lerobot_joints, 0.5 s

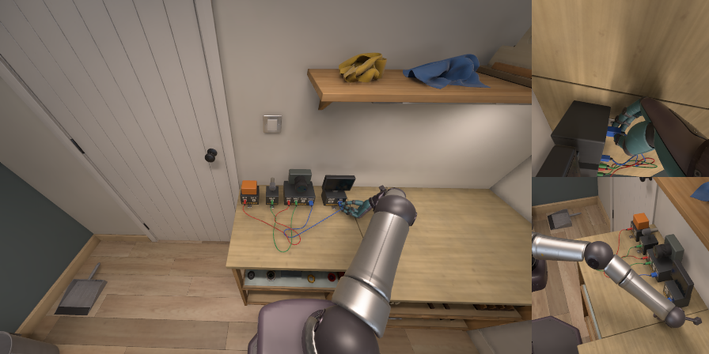R joints 37 82 -8 40 46 84 64, 623 -242 42, 38 90 -19, -24 -10 -96, 5, tips 11 38 124, 24 57 126, 6 58 126, -10 43 56, -22 42 51. Torso joints 690. Base. Camera 23 154 801, 73 2 -68, 3 -100 0
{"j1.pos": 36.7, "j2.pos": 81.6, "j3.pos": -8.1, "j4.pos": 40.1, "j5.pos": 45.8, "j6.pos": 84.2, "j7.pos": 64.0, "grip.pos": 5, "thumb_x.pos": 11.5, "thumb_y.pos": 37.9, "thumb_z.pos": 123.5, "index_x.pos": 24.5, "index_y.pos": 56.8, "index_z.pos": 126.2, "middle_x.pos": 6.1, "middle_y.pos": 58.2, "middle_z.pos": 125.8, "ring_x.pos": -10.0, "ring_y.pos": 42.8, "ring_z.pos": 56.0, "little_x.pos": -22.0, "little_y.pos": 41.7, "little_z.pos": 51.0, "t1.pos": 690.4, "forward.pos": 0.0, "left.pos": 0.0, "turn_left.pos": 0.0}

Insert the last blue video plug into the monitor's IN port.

{"j1.pos": 36.9, "j2.pos": 80.4, "j3.pos": -7.5, "j4.pos": 42.5, "j5.pos": 46.4, "j6.pos": 82.6, "j7.pos": 61.8, "grip.pos": 0, "thumb_x.pos": 17.3, "thumb_y.pos": 58.6, "thumb_z.pos": 115.6, "index_x.pos": 21.3, "index_y.pos": 43.0, "index_z.pos": 120.7, "middle_x.pos": 5.5, "middle_y.pos": 45.1, "middle_z.pos": 119.9, "ring_x.pos": -10.1, "ring_y.pos": 43.0, "ring_z.pos": 55.9, "little_x.pos": -21.5, "little_y.pos": 41.8, "little_z.pos": 51.4, "t1.pos": 690.6, "forward.pos": -0.2, "left.pos": 0.0, "turn_left.pos": 0.0}
